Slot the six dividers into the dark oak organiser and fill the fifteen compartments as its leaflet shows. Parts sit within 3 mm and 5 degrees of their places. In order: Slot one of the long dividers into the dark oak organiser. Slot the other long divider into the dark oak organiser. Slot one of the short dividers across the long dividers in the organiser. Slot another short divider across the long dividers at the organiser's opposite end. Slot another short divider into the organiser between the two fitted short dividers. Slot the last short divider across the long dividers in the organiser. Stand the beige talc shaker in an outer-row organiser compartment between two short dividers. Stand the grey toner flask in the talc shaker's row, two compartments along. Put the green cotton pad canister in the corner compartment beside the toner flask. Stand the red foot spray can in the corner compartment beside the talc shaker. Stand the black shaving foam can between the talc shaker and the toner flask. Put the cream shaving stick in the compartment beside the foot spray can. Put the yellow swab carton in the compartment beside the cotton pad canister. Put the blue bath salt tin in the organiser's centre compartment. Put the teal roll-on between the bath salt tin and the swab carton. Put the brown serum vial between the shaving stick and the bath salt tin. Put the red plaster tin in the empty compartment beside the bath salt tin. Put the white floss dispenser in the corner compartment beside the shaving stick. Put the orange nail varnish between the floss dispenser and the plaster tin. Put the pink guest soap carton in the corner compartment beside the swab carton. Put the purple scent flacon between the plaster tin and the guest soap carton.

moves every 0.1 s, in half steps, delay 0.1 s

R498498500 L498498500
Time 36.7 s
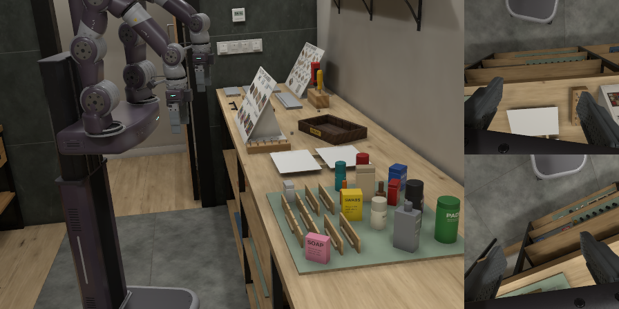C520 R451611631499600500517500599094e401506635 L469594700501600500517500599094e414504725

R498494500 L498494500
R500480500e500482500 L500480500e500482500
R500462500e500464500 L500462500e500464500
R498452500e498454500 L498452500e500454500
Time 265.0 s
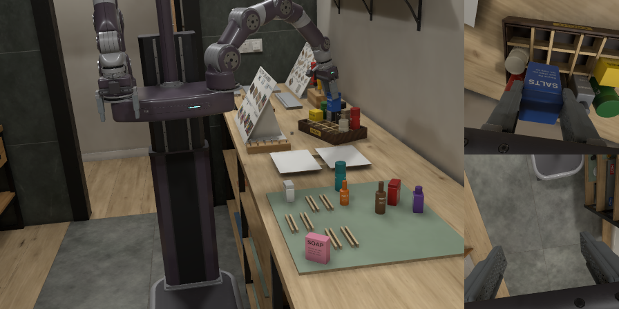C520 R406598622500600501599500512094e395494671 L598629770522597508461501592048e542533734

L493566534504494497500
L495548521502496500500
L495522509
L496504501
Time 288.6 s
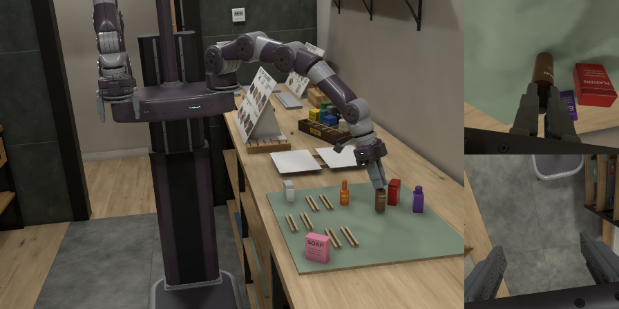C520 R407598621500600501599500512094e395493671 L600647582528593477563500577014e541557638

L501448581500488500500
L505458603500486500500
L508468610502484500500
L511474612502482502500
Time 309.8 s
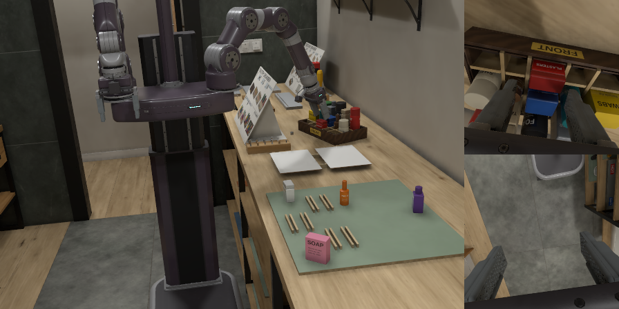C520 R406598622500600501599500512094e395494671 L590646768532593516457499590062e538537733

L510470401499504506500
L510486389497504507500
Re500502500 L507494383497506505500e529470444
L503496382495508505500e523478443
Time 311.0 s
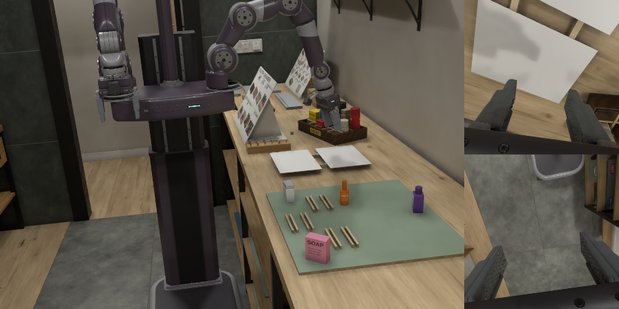C520 R406598622500600501599500512094e395493671 L587642698521598502470504595062e546522695

L463498385493508509500
L459500387493508509500
L455500388496508511500
L450498393498508511500
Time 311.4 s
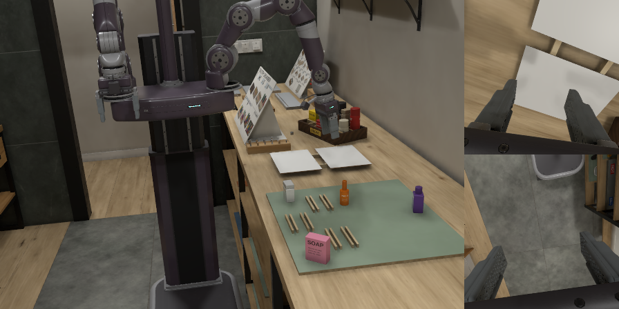C520 R406598622500600501599500512094e395493671 L580642675514599498475506597062e544521681

L446498395498506511500
L442498398498506511500
L439498399497508509500
L435498403499506508500
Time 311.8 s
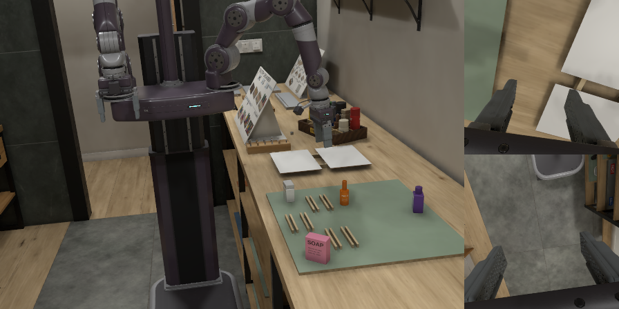C520 R406598622500600501599500512094e395493671 L568642653508600497479504598062e539521667

L434496406501506508500
L430496408501506506500
L426498409501506506500
L425498413501506504500
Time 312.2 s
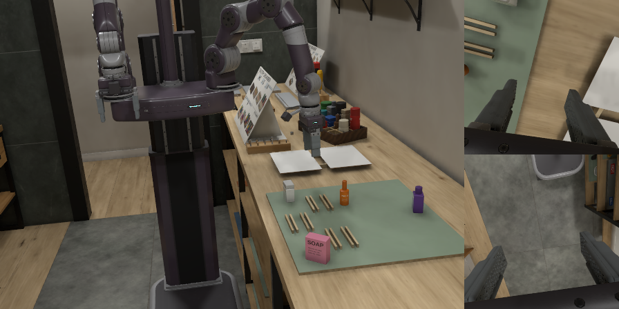C520 R406598621500600501599500512094e395493671 L554641633504600499483501599062e530521653

L423500415501506504500
L424506421501504504500
L430514433501504504500
L447522450
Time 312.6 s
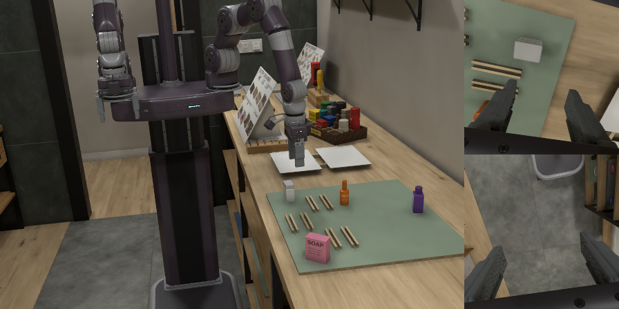C520 R406598621500600501599500512094e395493671 L539643617502600501487499599062e521524642

L467526471
L484516488
L493504497
hold
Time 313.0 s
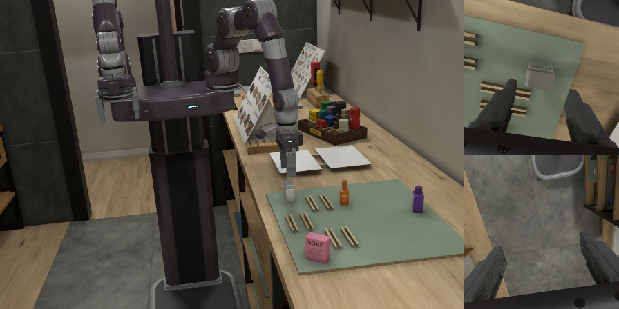C520 R406598621500600501599500512094e395493671 L535647612501600501487499599062e519527638

hold
hold
hold
L499500504
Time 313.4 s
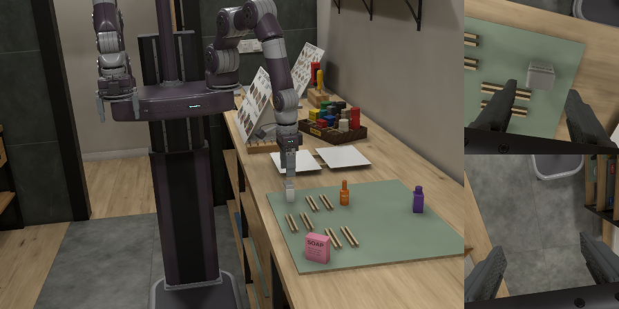C520 R406598621500600501599500512094e395493671 L535647612501600500487500599062e519527638

hold
L499498504
hold
hold
hold
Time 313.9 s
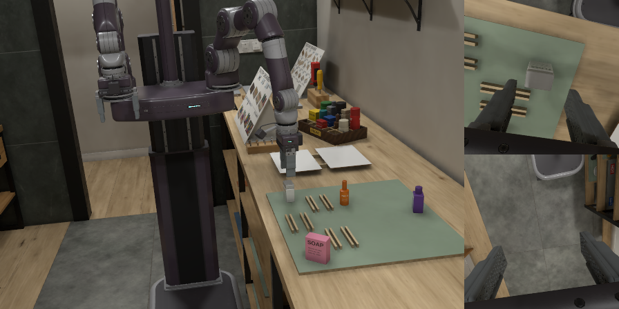C520 R406598621500600501599500512094e395493671 L535647613501600500487500599062e519527638

L500510500498500500500
L499522496498498502500
L500532498
L500536498
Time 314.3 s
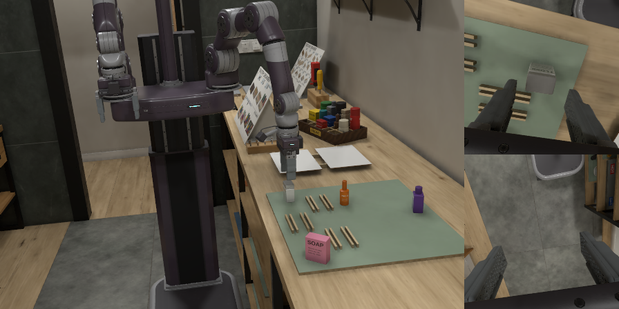C520 R406598621500600501599500512094e395493671 L535651612500600500486500599062e520531637

L498536500
L496528501
L496520503
L498514502
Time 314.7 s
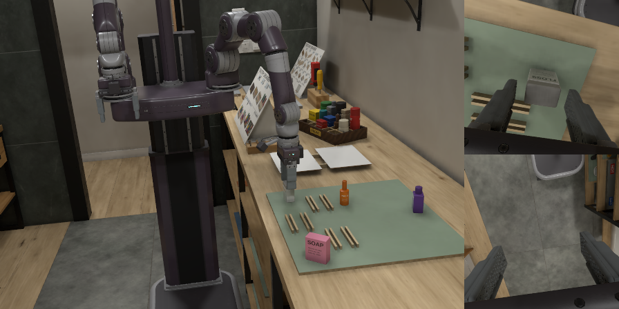C520 R406598621500600501599500512094e395493671 L535658612500600500486500599062e521537634

hold
hold
hold
L498498502500498500475
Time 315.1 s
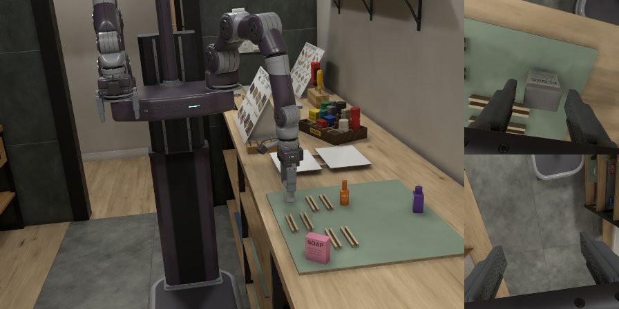C520 R406598621500600501599500512094e395493671 L535659612500600500486500599062e522537634

hold
hold
hold
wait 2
L505472507500500500504
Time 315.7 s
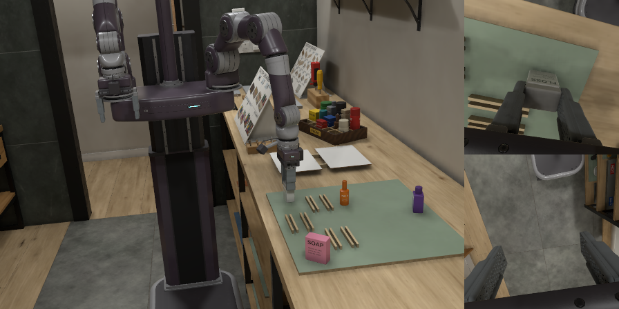C520 R406598621500600501599500512094e395493671 L535659612500600500485500599041e522537634

L514444514
L534428533500498500500
L552430556
L562438571500496500500
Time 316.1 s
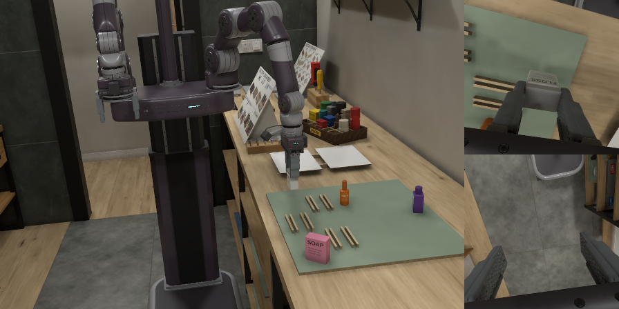C520 R406598621500600501599500512094e395493671 L542646618500600499485501599041e524526643

L566448578502494500500
L563464585502494500500
L560478589502494500500
L558490594502494500500
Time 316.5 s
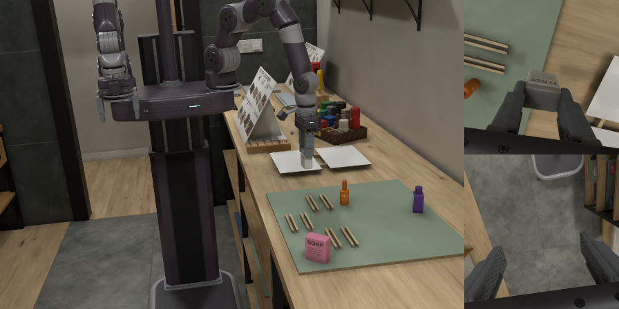C520 R406598622500600501599500512094e395493670 L555638635499600499481501598041e531519656

L557496600502494500500
L552498603502494500500
L548498606502492498500
L544498606502492498500
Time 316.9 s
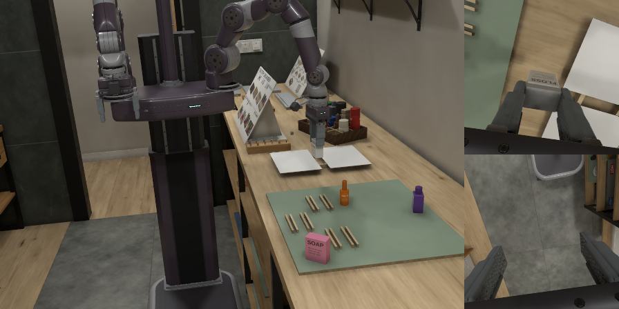C520 R406598622500600501599500512094e395493671 L567638657500600499476501597041e539519670

L540500609502492500500
L538500609502492500500
L536498609502492500500
L535498610504494499500
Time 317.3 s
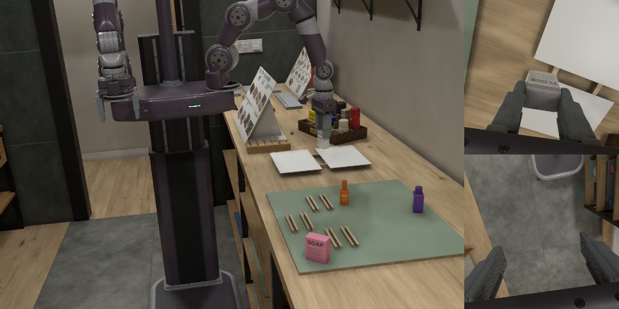C520 R406598622500600501599500512094e395493671 L576638679499600498471501596041e544519685

L533498610504494499500
L531498610502492498500
L531498612502492500500
L531498612502492500500
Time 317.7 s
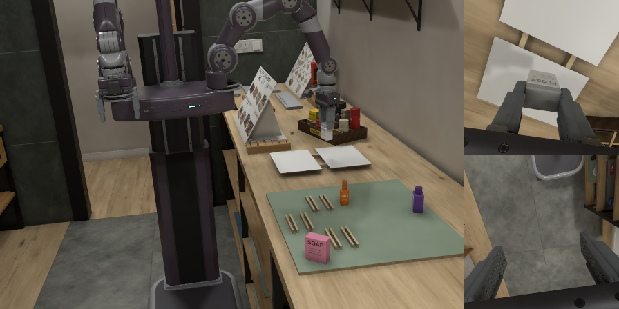C520 R406598622500600501599500512094e395493671 L583638703500600499466501594041e547522699

L533500610502492500500
L533500610502492500500
L535500610502494500500
L535498610502494500500
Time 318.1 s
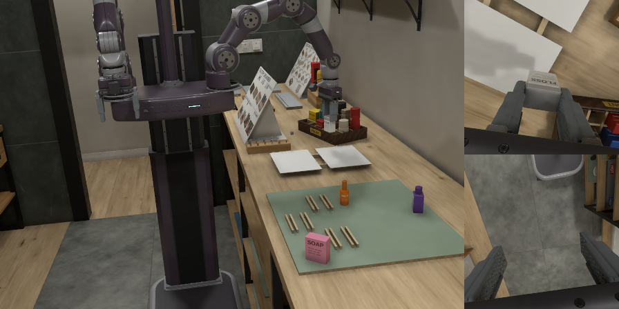C520 R406598622500600501599500512094e395493671 L590638726499600499461501592041e549527713

L536500608504494497500
L537512601504494497500
L535526587
L524534561502498500500
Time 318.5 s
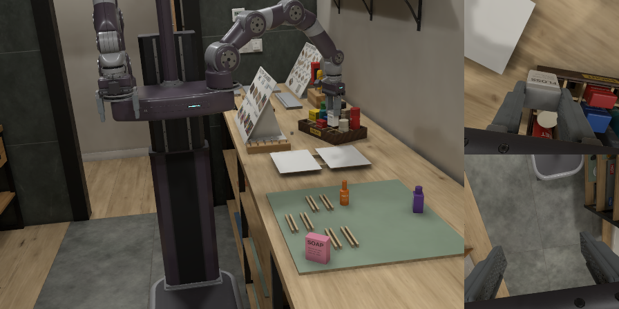C520 R406598622500600501599500512094e395493671 L598641747499600499458500591041e552537724

L514534536
L505522515502498498500
hold
hold
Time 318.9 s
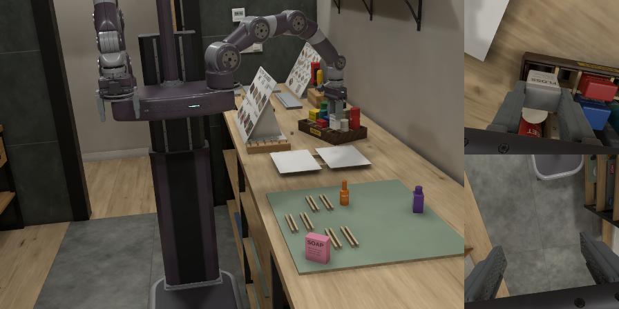C520 R406598622500600501599500512094e395493671 L600646752500600500457500590041e553543727

hold
L500498498
hold
L499498496
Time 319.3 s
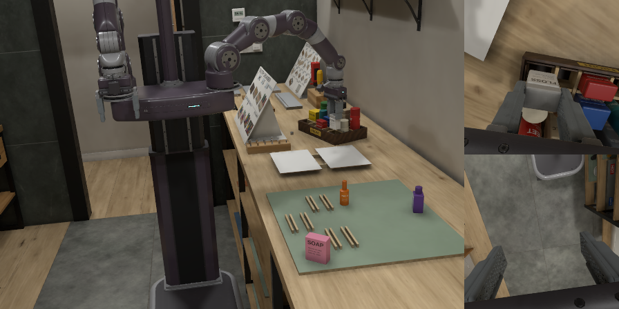C520 R406598622500600501599500512094e395493671 L600646752500600500457500590041e553544727

L499498496
hold
hold
L497508496
L497518496
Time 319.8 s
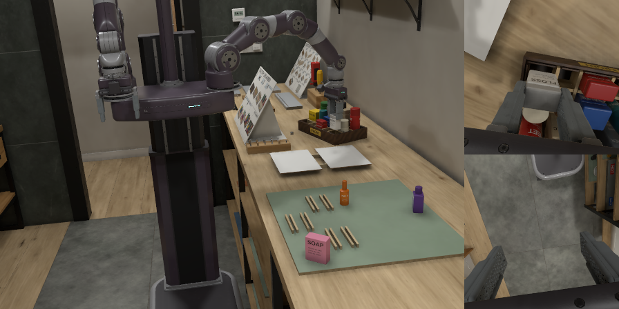C520 R406598622500600501599500512094e395493671 L600646751500600500457500590041e553544727

L497526496
L500530498
L498532498
L498530498
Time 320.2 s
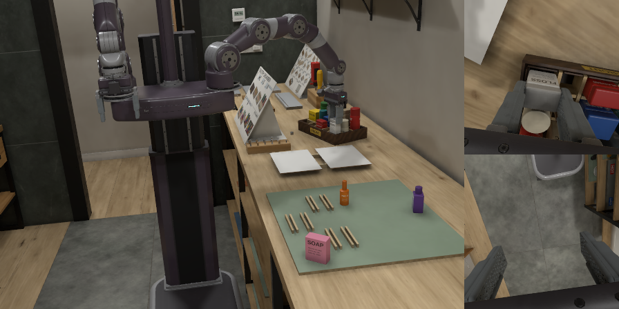C520 R406598622500600501599500512094e395493671 L600652751500600500457500590041e554549727

L498528498
L498526498
L498520498
L498512500
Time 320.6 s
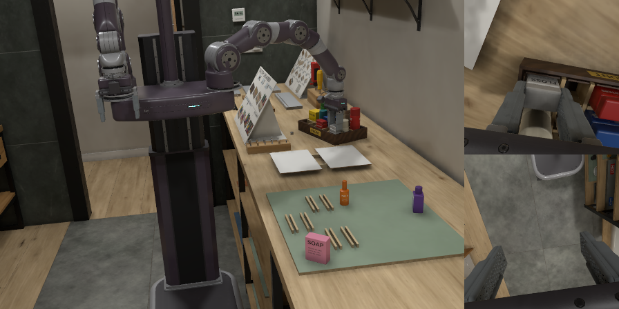C520 R406598622500600501599500512094e395493671 L600659751500600500457500590041e555554728

L498506498
L498500498
hold
L498500498500500502500
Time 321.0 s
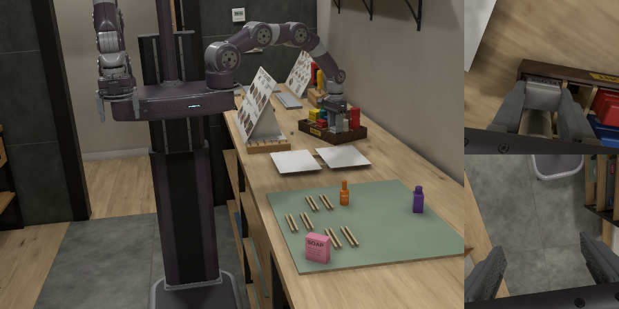C520 R406598622500600501599500512094e395493671 L600660751500600500457500590041e555555728

hold
hold
L498500498500500500513
hold
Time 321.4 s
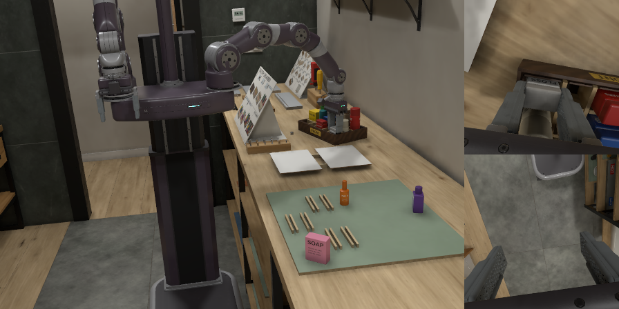C520 R406598622500600501599500512094e395493671 L600660751500600501457499590047e556555728

hold
hold
hold
hold
hold
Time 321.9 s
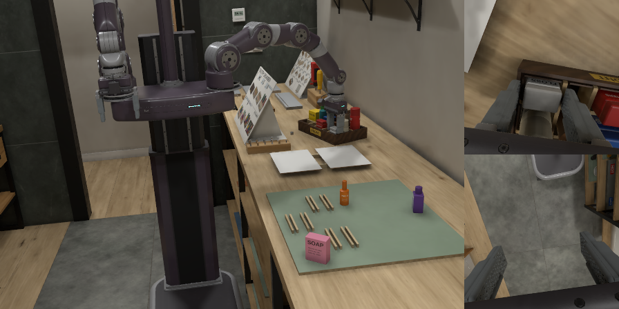C520 R406598622500600501599500512094e395493671 L600660751499600501457499590054e556555728

hold
L496498501
hold
L498496498
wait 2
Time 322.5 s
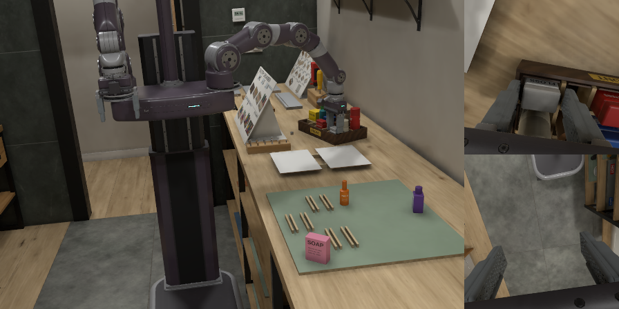C520 R406598622500600501599500512094e395493671 L600660751499600501457499590054e555555728

L498470498
L497442492
L492432467500506500500
L487440435500510500500
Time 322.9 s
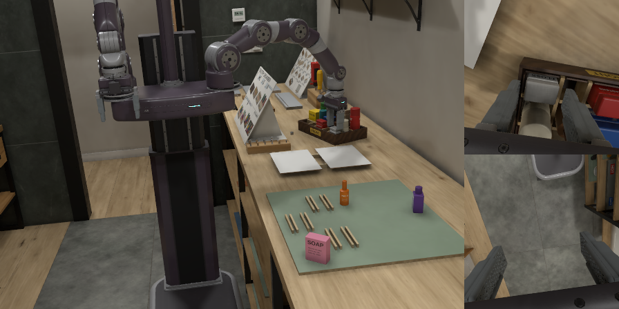C520 R407598622500600501599500512094e395493671 L600653750500600501457499590054e554546726

L485458409500516500500
L482476393498518500500
L481488388498520502500
L479490386498524502500
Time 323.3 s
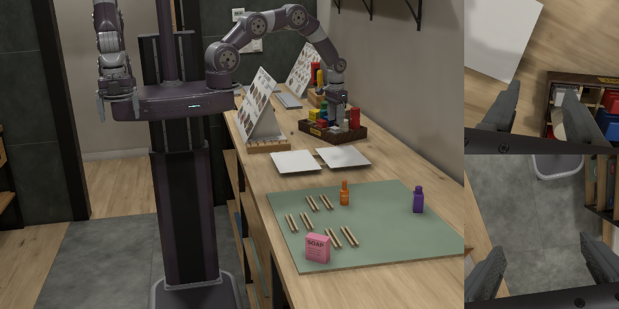C520 R406598622500600501599500512094e395493671 L597645731500600501468499595054e553535714

L479492384498524500500
L479492384498524500500
L479492386498526500500
L479492386498526500500
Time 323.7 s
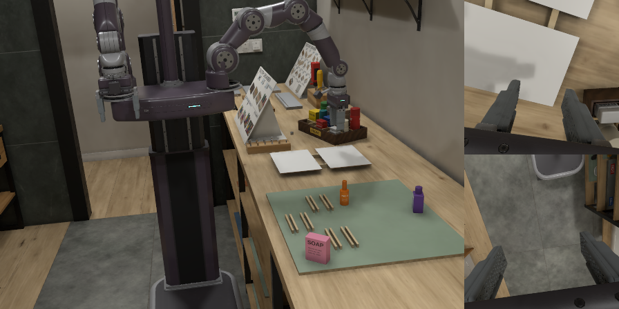C520 R406598622500600501599500512094e395493671 L593644707500600501485499599054e552530699

L479492386498526500500
L481492386498528500500
L481492386498528500500
L481490386498528500500
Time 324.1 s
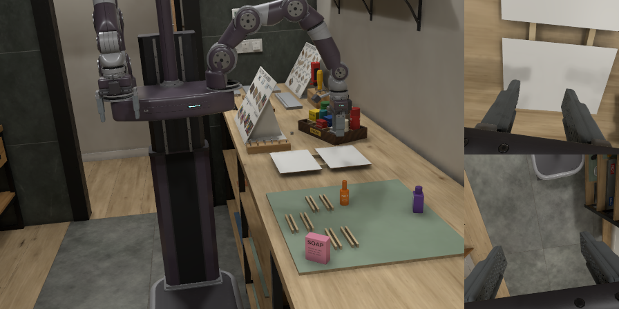C520 R406598622500600501599500512094e395493671 L590642683501600501505499600054e550527684

L479490388498528500500
L479492388498528500500
L479492386498528500500
L481492386498528500500
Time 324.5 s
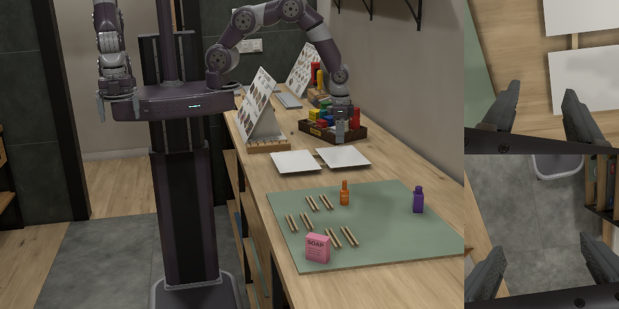C520 R406598622500600501599500512094e395493671 L586641659501600501525499597054e547527670

L481492388498526500500
L481492388498526500500
L479492388498524500500
L479492388498524500500
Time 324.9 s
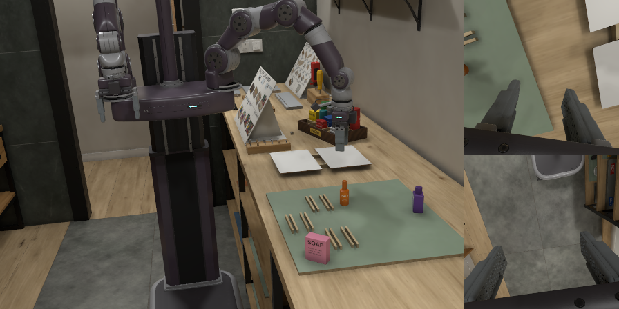C520 R406598622500600501599500512094e395493671 L582639635501600501543499590054e543530656

L479492388498524500500
L481492388498522500500
L480498392498520500500
L482506402498518500500
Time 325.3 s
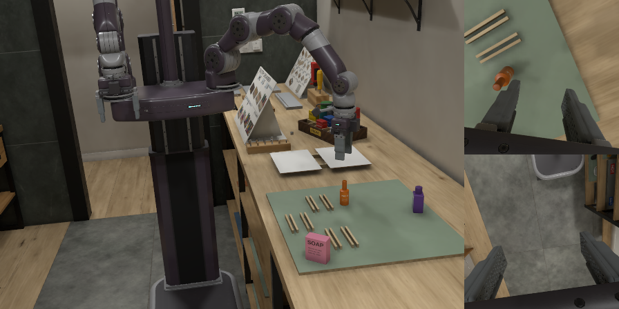C520 R406598621500600501599500512094e395493671 L579638611500600501557499582054e539536644

L486518429498512500500
L491526457498508500500
L495518481
hold
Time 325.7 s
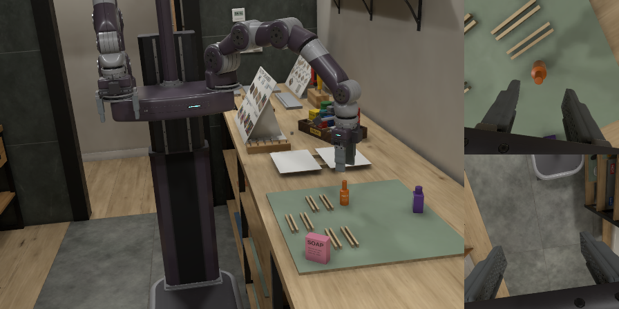C520 R406598621500600501599500512094e395493671 L577642598500600501563500577054e538545638

hold
hold
hold
hold
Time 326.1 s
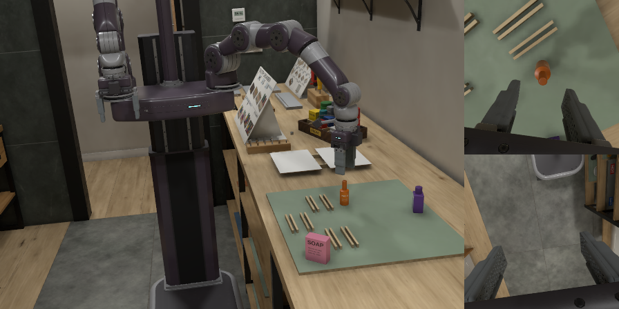C520 R406598621500600501599500512094e395493671 L577642598500600500563500577054e538544638

L498498502
hold
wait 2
L497512505
L497528507
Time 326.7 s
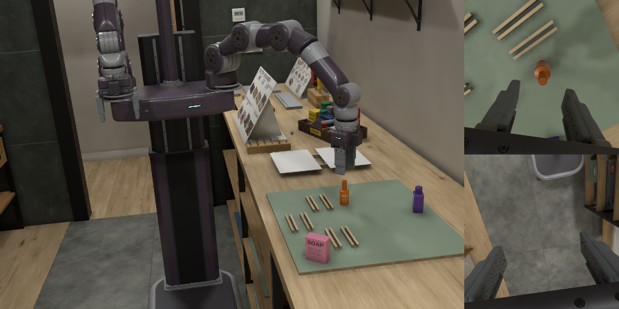C520 R406598622500600501599500512094e395493671 L577643598500600500563500577054e538545638

L497540505
L498544502498500498500
L498540502
L496534503
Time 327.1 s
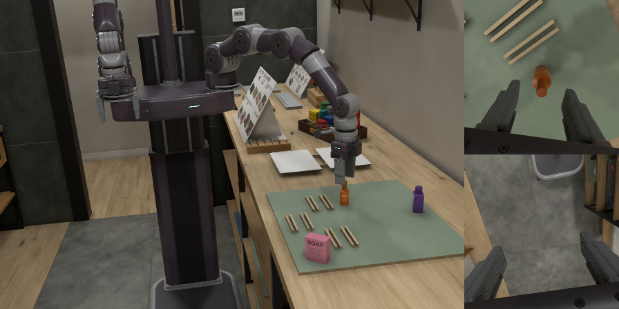C520 R407598621500600501599500512094e395493671 L577653598500600499563500577054e539551637

L498524502
L498516502
L498508502
hold
